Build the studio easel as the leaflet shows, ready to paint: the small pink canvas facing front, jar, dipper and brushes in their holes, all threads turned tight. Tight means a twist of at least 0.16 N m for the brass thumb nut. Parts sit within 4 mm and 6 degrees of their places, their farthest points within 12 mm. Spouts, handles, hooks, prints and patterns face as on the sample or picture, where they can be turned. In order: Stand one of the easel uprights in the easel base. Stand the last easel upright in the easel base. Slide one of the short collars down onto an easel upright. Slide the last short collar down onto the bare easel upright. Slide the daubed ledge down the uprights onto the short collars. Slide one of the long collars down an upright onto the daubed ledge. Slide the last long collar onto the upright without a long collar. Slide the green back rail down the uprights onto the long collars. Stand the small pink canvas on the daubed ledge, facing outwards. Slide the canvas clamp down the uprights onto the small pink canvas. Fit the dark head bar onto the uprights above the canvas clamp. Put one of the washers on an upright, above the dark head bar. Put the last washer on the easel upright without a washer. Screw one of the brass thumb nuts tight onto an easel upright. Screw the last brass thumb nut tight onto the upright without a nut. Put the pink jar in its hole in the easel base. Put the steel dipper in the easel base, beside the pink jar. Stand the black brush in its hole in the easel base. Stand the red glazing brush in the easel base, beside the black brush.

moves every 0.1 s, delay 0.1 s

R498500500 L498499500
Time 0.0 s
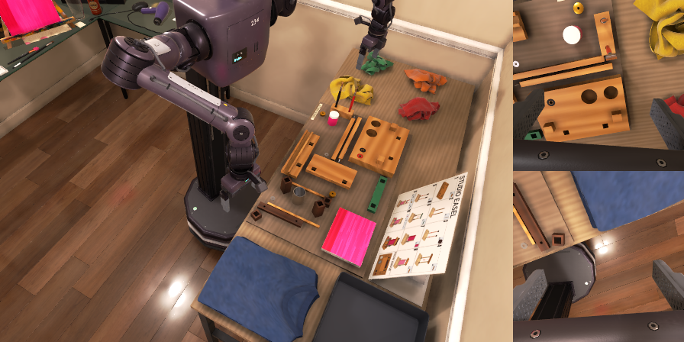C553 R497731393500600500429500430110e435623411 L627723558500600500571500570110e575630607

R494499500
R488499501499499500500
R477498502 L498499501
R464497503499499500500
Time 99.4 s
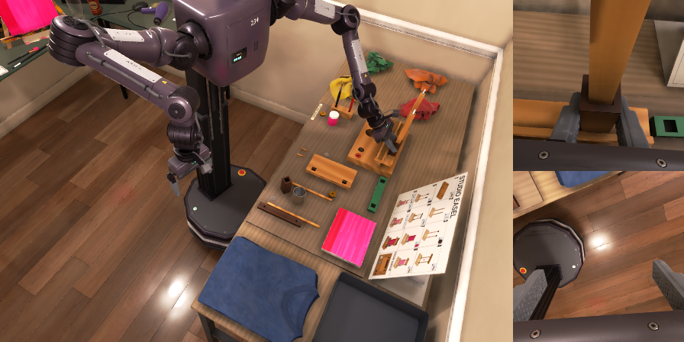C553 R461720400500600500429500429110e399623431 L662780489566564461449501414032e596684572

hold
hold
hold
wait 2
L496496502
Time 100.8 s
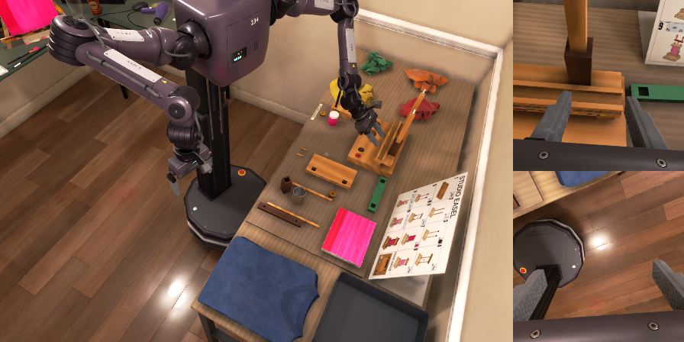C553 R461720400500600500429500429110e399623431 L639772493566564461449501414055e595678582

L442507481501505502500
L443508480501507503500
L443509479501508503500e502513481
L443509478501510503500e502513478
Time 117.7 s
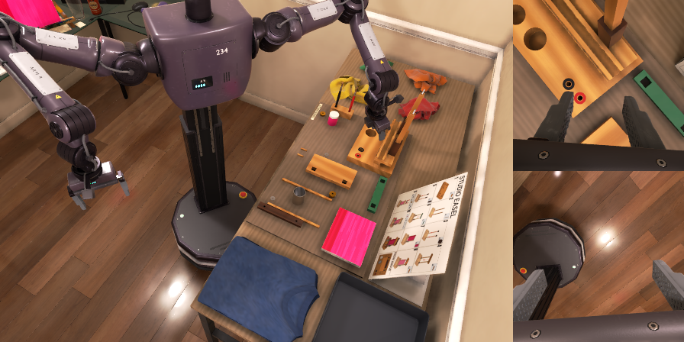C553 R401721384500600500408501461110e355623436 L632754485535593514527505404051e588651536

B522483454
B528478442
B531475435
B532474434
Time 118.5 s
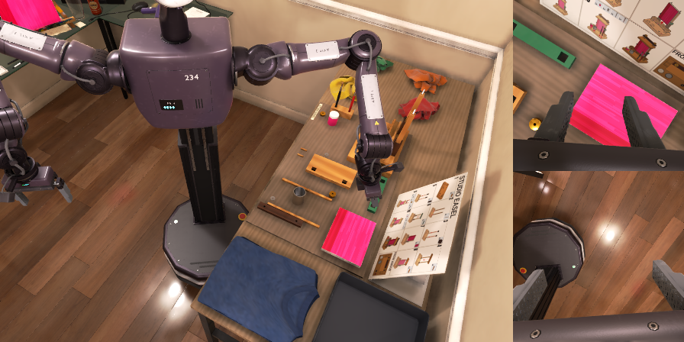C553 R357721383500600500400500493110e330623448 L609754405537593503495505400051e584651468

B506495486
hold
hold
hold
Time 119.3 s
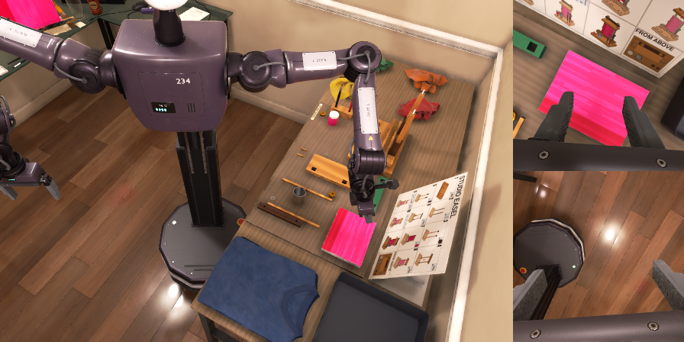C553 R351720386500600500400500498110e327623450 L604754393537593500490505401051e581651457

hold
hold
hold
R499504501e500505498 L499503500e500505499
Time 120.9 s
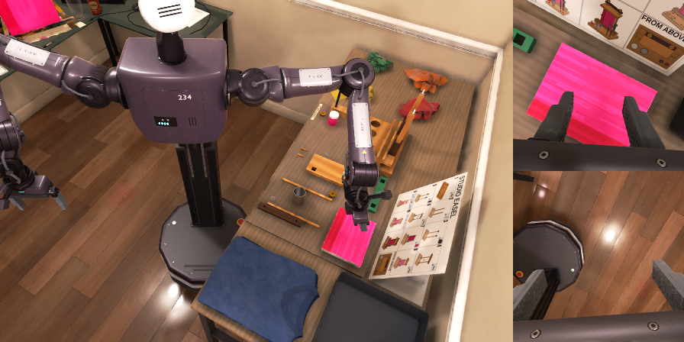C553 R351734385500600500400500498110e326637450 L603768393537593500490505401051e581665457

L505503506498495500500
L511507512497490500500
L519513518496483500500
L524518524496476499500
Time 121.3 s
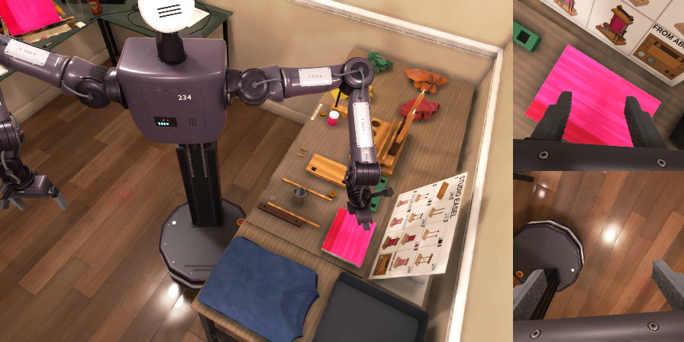C553 R350734385500600500400500498110e326636450 L607770396537593501501501400055e580664457

L526521529498471498500
L526522530501469497500
L522522529504469496500
L518521527507469494500
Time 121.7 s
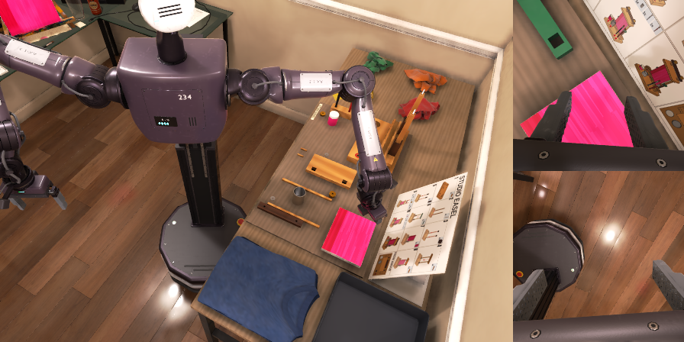C553 R351734386500600500400500498110e326636450 L619780408536592517544499410055e581668454

L514518525509470492500
L509515522511472490500
L505513519512476490500
L502510515511481492500
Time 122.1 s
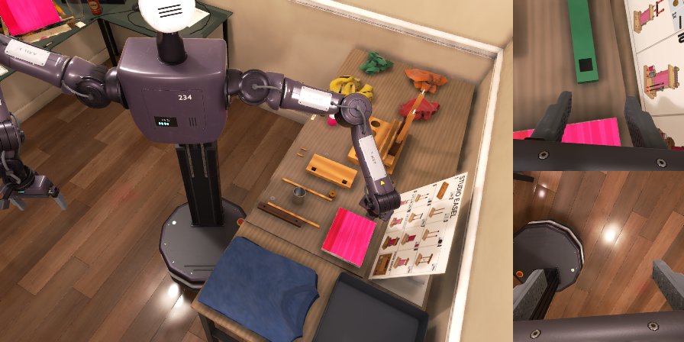C553 R351734385500600500400500498110e326636450 L626788418534583545579501438055e580682440

L500506510508487494500
L500503507505493496500
hold
hold
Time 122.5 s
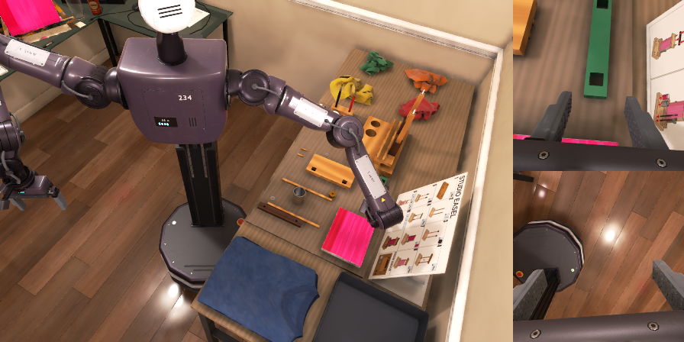C553 R351734385500600500400500498110e326636450 L626791422531574559588500453055e574693429

L499499501500500500500
L499499500
hold
L500501502
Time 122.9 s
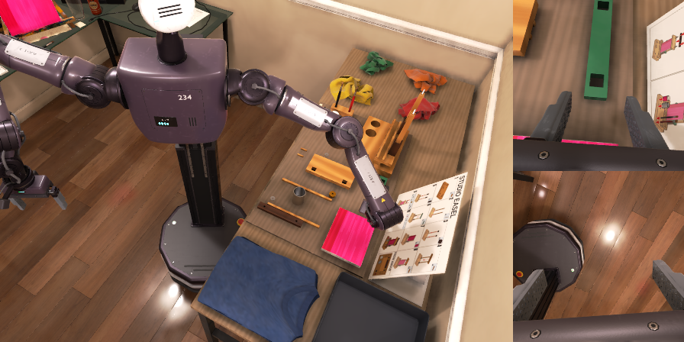C553 R351734386500600500400500498110e326636450 L626791422531574559588500453055e574693429

L501506507
L503513513
L506521520
L508524521
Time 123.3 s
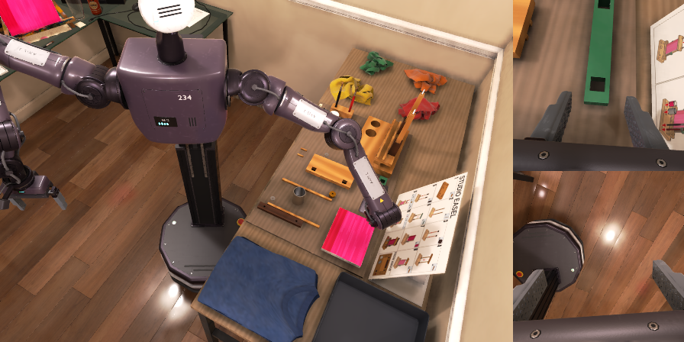C553 R351734385500600500400500498110e326636450 L628796426531574559588500453055e574695429

L507520518
L505514513500501499500
L503508509
L500504505
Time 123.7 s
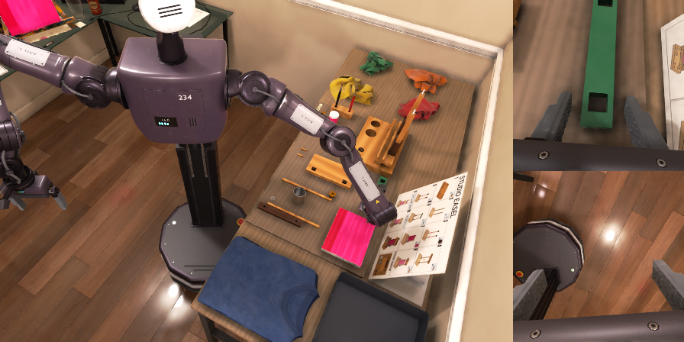C553 R351734385500600500400500498110e326636450 L631804432532574559588500453055e571701428

hold
hold
L500499500500500500460
L500499500500500500460
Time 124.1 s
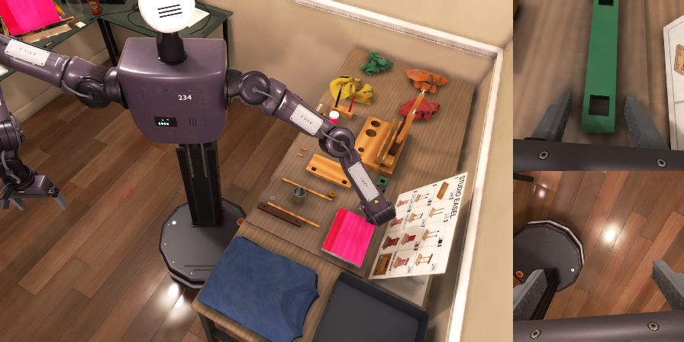C553 R351734385500600500400500498110e326636450 L631805433532574559588500452055e570702428

L499499501500500500460
L499499501500500500460
L499499501500500500462
hold
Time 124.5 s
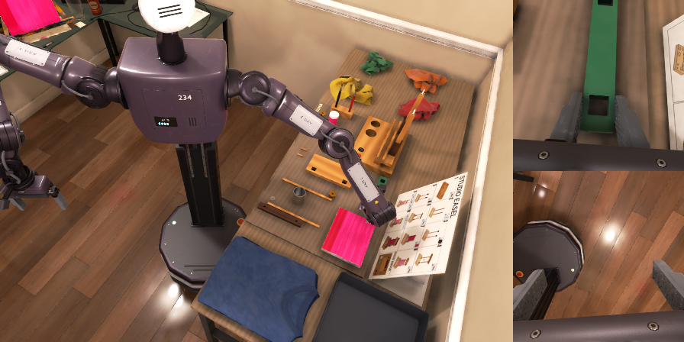C553 R351734385500600500400500498110e326636450 L632805433532574559588500453032e570703428

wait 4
L498499500
hold
hold
hold
L499495501
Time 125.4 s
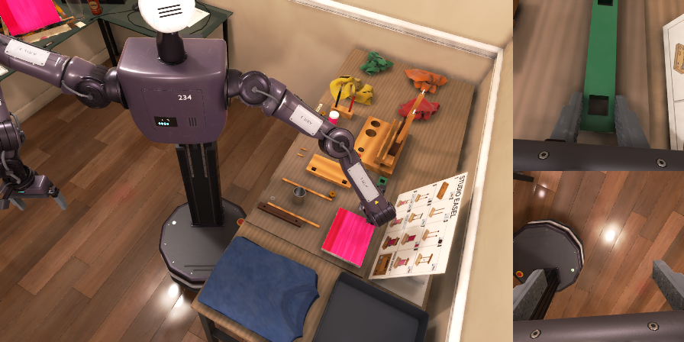C553 R351734385500600500400500498110e326636450 L631805433532574559588500453031e570703428

L498489502
L496477505
L492467508
L488458514
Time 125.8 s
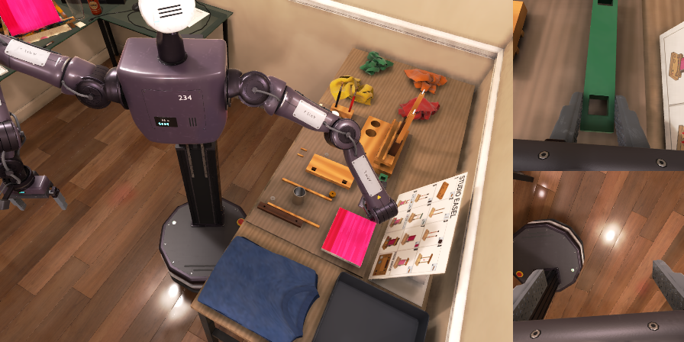C553 R351734385500600500400500498110e326636450 L630798434532574559588500452031e574697432

L485453519499500499500
L485451525498500497500
L487451530496501495500
L491452534495502494500e495444544
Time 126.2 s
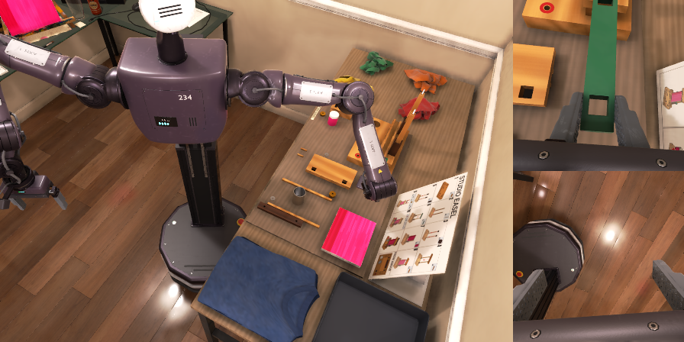C553 R351734386500600500400500498110e326636450 L625778443535575556587495452031e581676447

L494453536494503492500e487446547
L498454537493503492500e480448544
L502454537494502493500
L506454536496502495500
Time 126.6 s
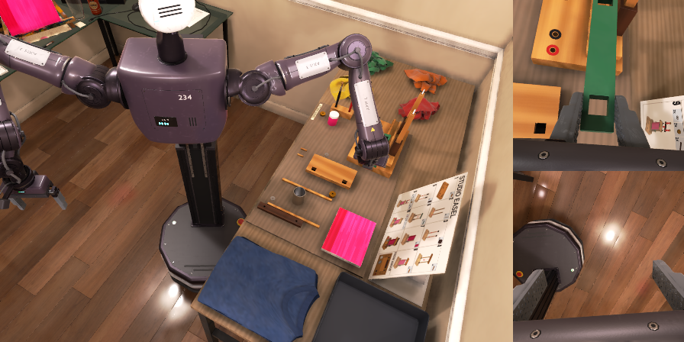C553 R351734386500600500400500498110e326637450 L624757458546575547584480449031e576651467

L511454535498502497500
L516454532501501501500
L522454528504499504500
L529456523507498507500
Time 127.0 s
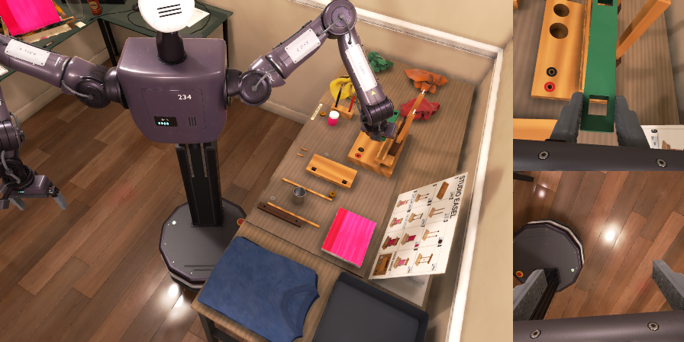C553 R350734386500600500400500498110e326637450 L631737473548575545583478448031e564634481

L534459517509498509500
L540466509508498509500
L545475503506498508500
L544487500504499505500e524518462
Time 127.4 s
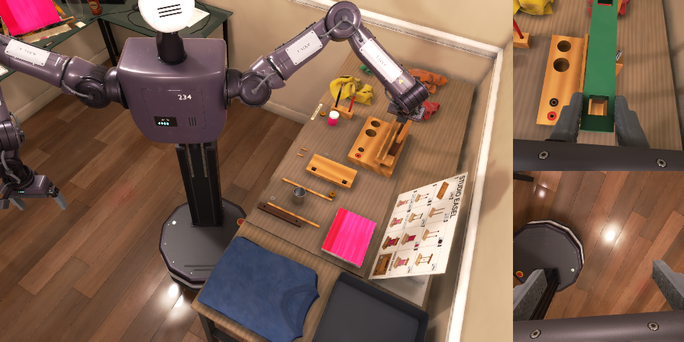C553 R350734386500600500400500498110e326637450 L647720478536575555586496449031e566632474

L541496499503500501500e521522466
L530501501e516521478
L517504502500500499500
L507502503
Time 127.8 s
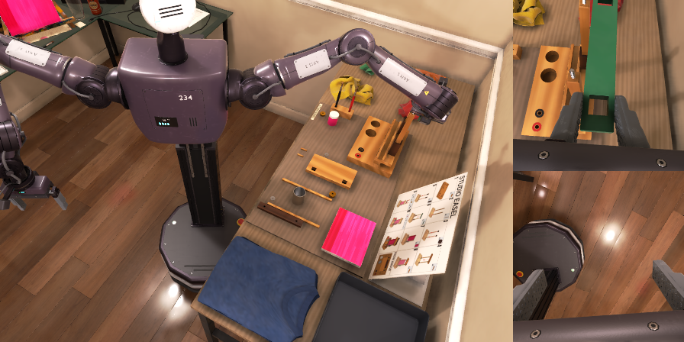C553 R351734385500600500400500498110e326637450 L663720476533574558586501450031e574641460

hold
hold
hold
L497499508
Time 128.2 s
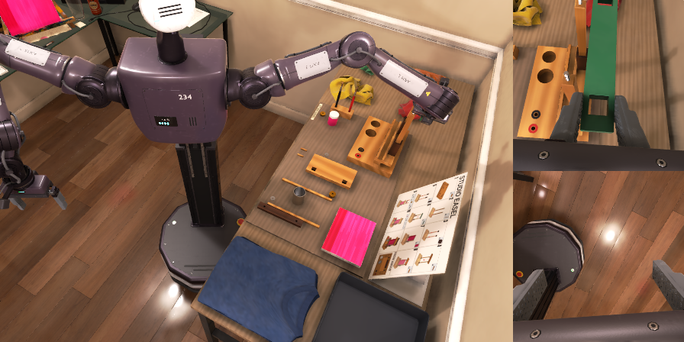C553 R351734386500600500400500498110e326637450 L664720477534575557586500449031e575643459

L494499518
L491500529501500499500
L489502534
L491506527
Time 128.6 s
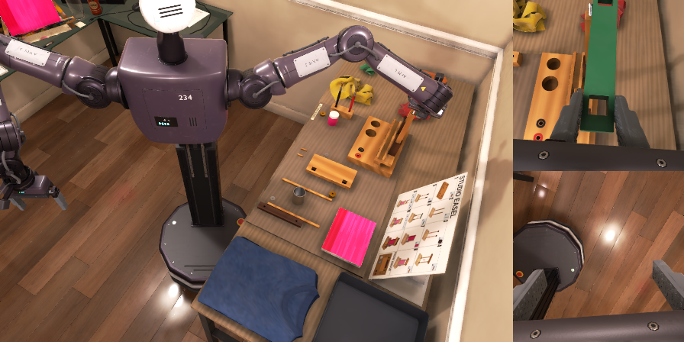C553 R351734385500600500400500498110e326637450 L662721486534574558586500449031e573640463

L494509514
L498510502
L501508496
L501505494
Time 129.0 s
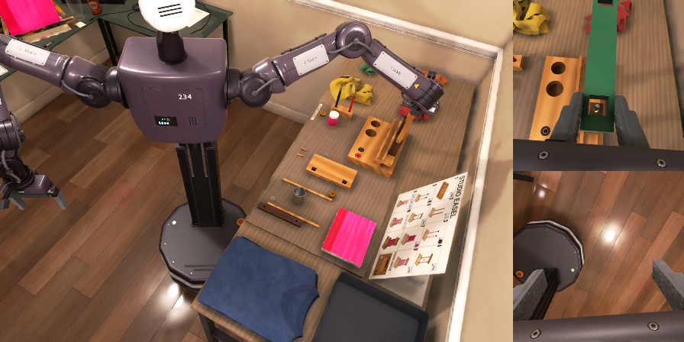C553 R351734386500600500400500498110e326637450 L661725491534574558586500449031e573640466

L501504493
L500502495
L500501497
hold
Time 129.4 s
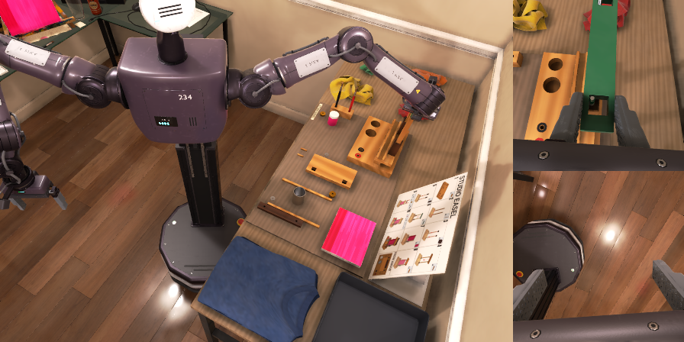C553 R351734386500600500400500498110e326637450 L662727488534574559586500450031e574642464

hold
hold
L499499501
L498500503499501500500
L497500505
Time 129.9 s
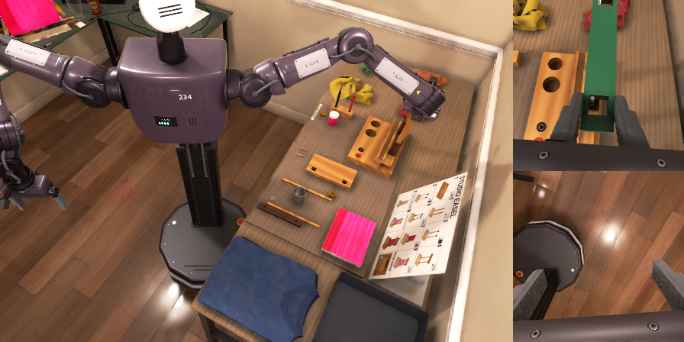C553 R351734385500600500400500498110e326637450 L662727487534574559586500450031e574642464

L497499507
L497501505500501500500
L498502503
L498503503
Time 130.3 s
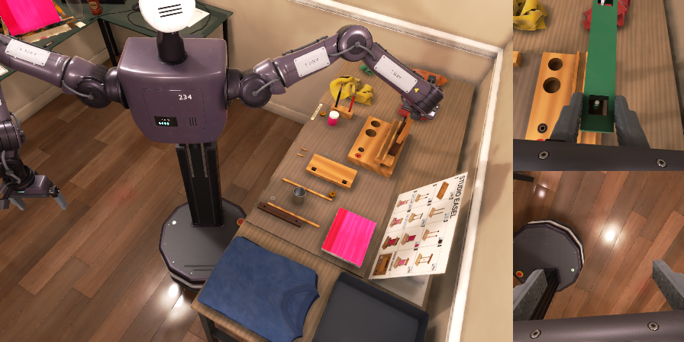C553 R351734386500600500400500498110e326637450 L661728489535574557586500448031e573641465

L499505502
L499505501
L499504500
hold
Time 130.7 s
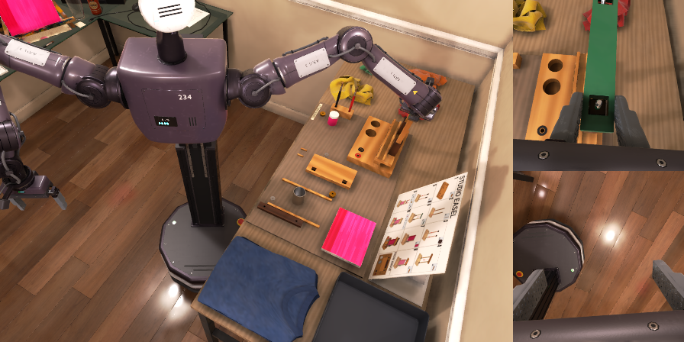C553 R351734385500600500400500498110e326637450 L661730490535573558586500448032e574642465

L499501501
hold
hold
L499498501498500501500
L499496500497500501500
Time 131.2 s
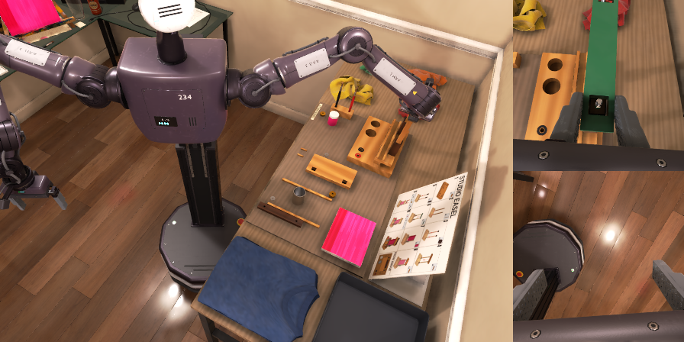C553 R351734386500600500400500498110e326637450 L661730490535573558586500448031e574643465

L499493500496500502500
L499491501496500502500
L499492503
L498495505499500500500
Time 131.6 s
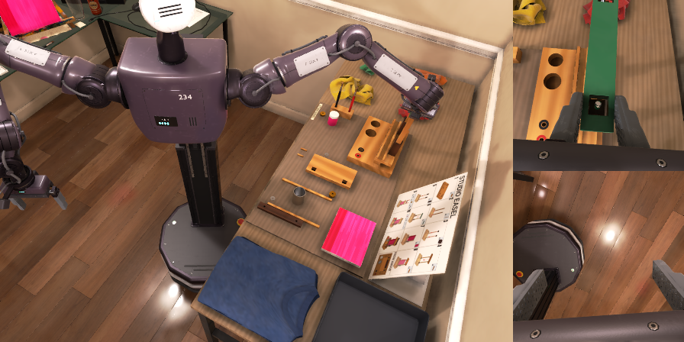C553 R351734386500600500400500498110e326637450 L661728489533577554586500448031e573641466

L497497508
L496498510
L495499511
L496499510
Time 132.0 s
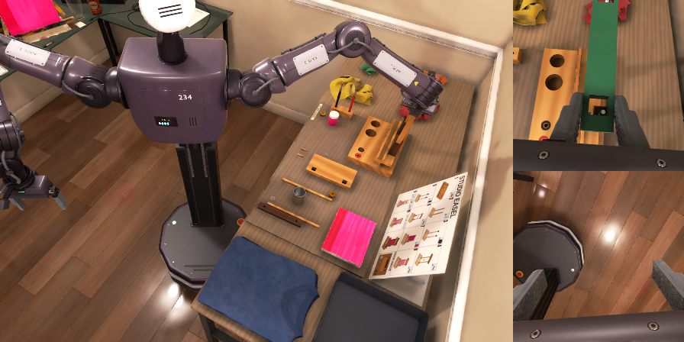C553 R351734385500600500400500498110e326637450 L661727492533578553586500448031e572640468

L497498508500499500500
L497498505
hold
L498499502
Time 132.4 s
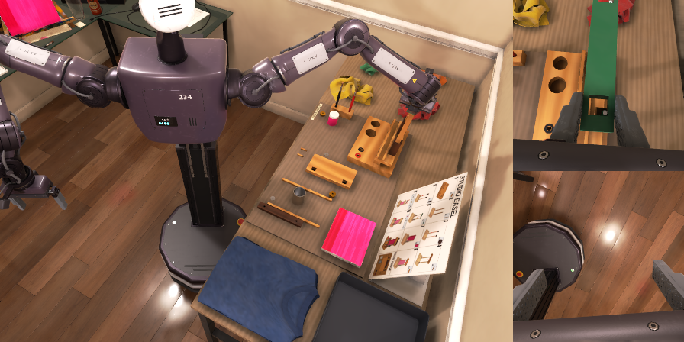C553 R351734386500600500400500498110e326637450 L660727495532578553586500449031e571639469

hold
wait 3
L498499503
hold
hold
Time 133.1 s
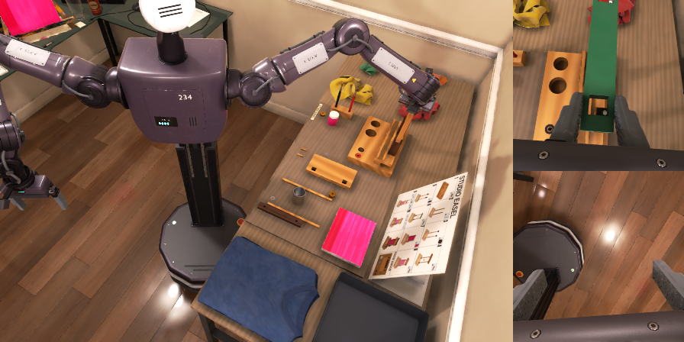C553 R351734385500600500400500498110e326637450 L660727495532578553586500449031e571639469

hold
L499499500
L499500499
L500500497
L501501495
L501501496501500499500
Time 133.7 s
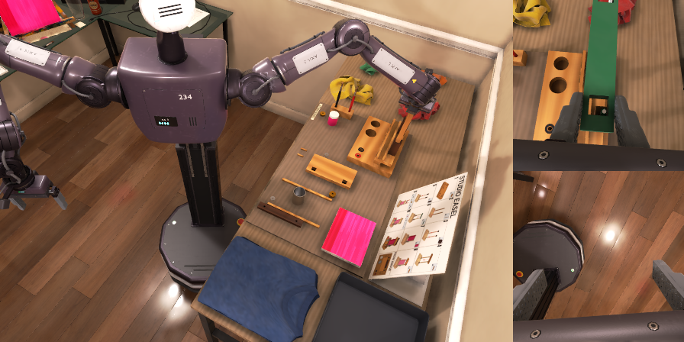C553 R351734386500600500400500498110e326637450 L660727495532578554586500449031e572639469

L500502498
L499504500
L499505501
L499504501
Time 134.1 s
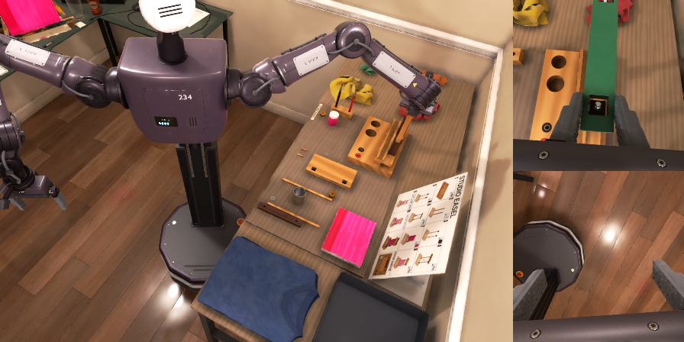C553 R351734385500600500400500498110e326637450 L660729493532577555586500449031e573641468

L499503501
hold
hold
hold
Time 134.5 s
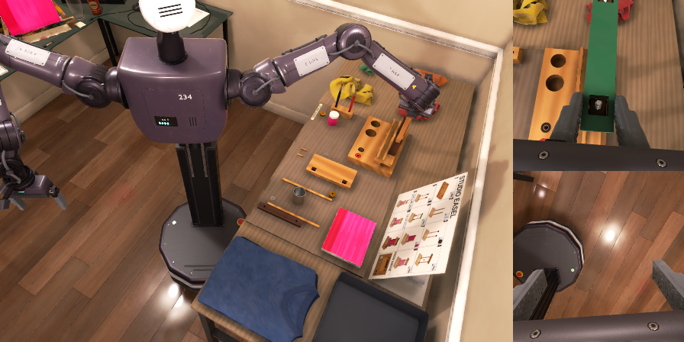C553 R351734386500600500400500498110e326637450 L660731493532577554586500449031e573642467

hold
L498503501
L499509500
L499517499
L499523499
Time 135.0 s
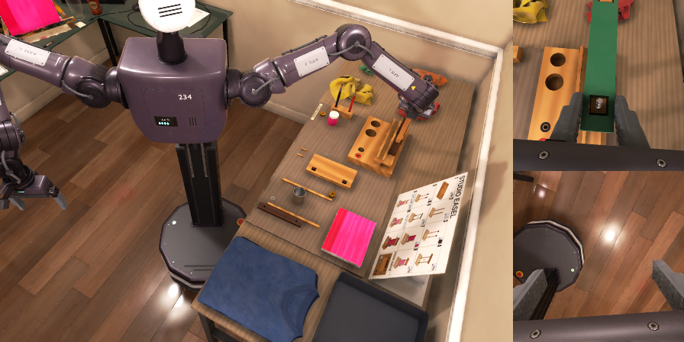C553 R351734386500600500400500498110e326637450 L660733493533577554586500449031e574643467

L499528499
L499532499
L499537500
L499540500
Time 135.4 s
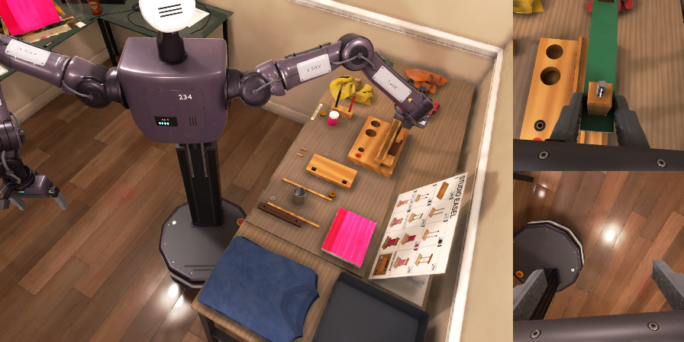C553 R351734386500600500400500498110e326637450 L660745492532577555586500449031e577650465

L499539500
L499535500
L499525501
L499516501
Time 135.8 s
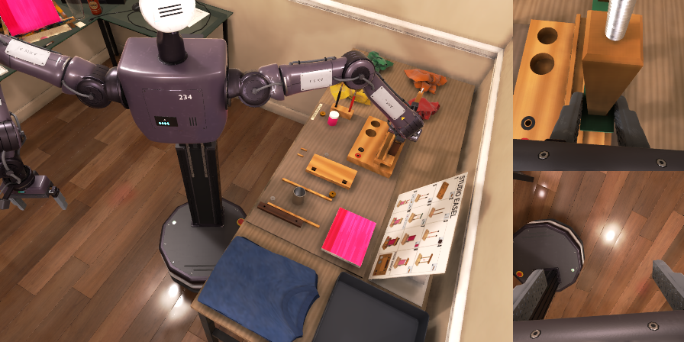C553 R351734385500600500400500498110e326637450 L660763492532577555586500449031e580661459

L499509501
L498504501500500500500
hold
L499500501499500501519
